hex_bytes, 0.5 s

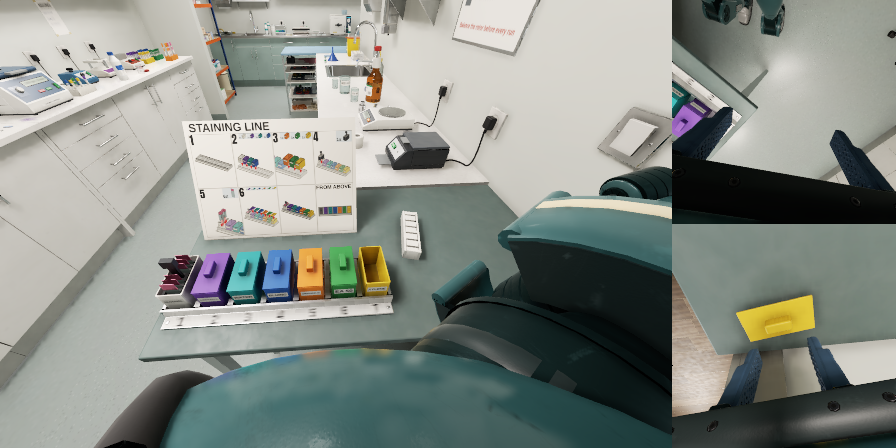R 514 399 290, 29 95 8, -24 -1 97, 52. L -359 191 0, 0 100 0, -82 0 -57, 110. Base. Head -34 45. Camera 468, 0 70 71, 100 0 0

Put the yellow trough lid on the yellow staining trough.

8867E690680080080086C800800800800800800000800800800800800
